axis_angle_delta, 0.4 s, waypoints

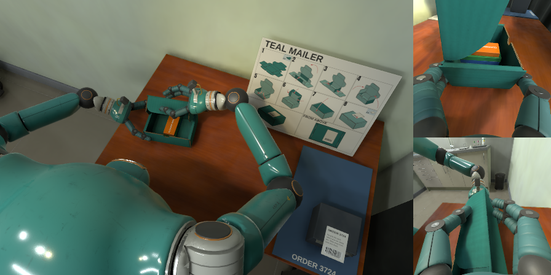R 461 60 906, -15 95 -29, 99 14 -5, 37, tips 0 -28 145, 12 26 146, -12 27 147. L 434 123 783, 14 -90 -41, -99 -15 0, 111, tips 0 65 146, 12 -62 147, -12 -63 147. Base. Camera 22 -250 1644, 43 17 -89, 34 -94 -1

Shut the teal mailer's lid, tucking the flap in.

right position: -2.2 -0.2 -1.7; rotation: 0.03 -1.00 0.00 13.9; gripper: 3.6; thumb: 0.0 0.0 0.0; index: 0.0 0.0 0.0; middle: 0.0 0.0 0.0
left position: -0.1 0.0 -0.3; rotation: 0.19 0.98 -0.05 0.5; gripper: 9.6; thumb: 0.0 -1.3 0.3; index: 0.0 1.3 0.2; middle: 0.0 1.3 0.2
